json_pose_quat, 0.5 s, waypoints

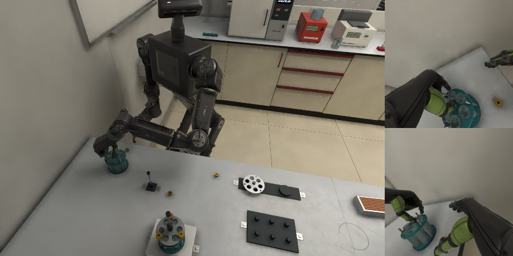R 414 -6 56, 79 48 -37, 56 -81 16, 96, tips 15 -12 123, 21 106 124, 4 106 125, -13 107 122, -28 104 102. L 527 60 86, 1 0 -100, -72 69 -1, 16, tips 15 -26 124, 15 -69 125, 7 -45 63, -10 -43 56, -22 -42 51. Base. Camera 726 740 824, -54 -49 -69, -68 73 1
{"right": {"position": [0.414, -0.006, 0.056], "rotation": [0.104, -0.777, -0.288, -0.550], "gripper": 0.096, "thumb": [0.015, -0.012, 0.123], "index": [0.021, 0.106, 0.124], "middle": [0.004, 0.106, 0.125], "ring": [-0.013, 0.107, 0.122], "little": [-0.028, 0.104, 0.102]}, "left": {"position": [0.527, 0.060, 0.086], "rotation": [0.006, -0.393, 0.919, -0.003], "gripper": 0.016, "thumb": [0.015, -0.026, 0.124], "index": [0.015, -0.069, 0.125], "middle": [0.007, -0.045, 0.063], "ring": [-0.010, -0.043, 0.056], "little": [-0.022, -0.042, 0.051]}, "base": [0.000, 0.000, 0.000]}

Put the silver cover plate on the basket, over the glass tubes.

{"right": {"rotation": [0.104, -0.776, -0.289, -0.550]}, "left": {"position": [0.527, 0.060, 0.117], "rotation": [0.005, -0.393, 0.920, -0.003], "thumb": [0.015, -0.025, 0.124], "middle": [0.007, -0.044, 0.069], "ring": [-0.010, -0.040, 0.061], "little": [-0.021, -0.040, 0.054]}}
